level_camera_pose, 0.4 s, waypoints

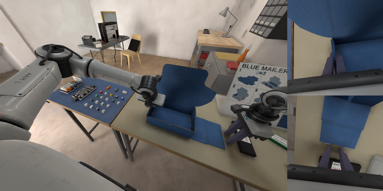R 411 455 208, 0 100 0, 30 0 95, 30. L 59 442 389, 17 90 40, 92 0 -39, 9. Base. Camera 473, 0 67 74, 100 0 0
R603614302500600500530500595030 L515611347517590540592500461009 B500500500

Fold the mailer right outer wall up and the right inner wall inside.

R601615303500600500530500595030 L514613347516591538592500461004
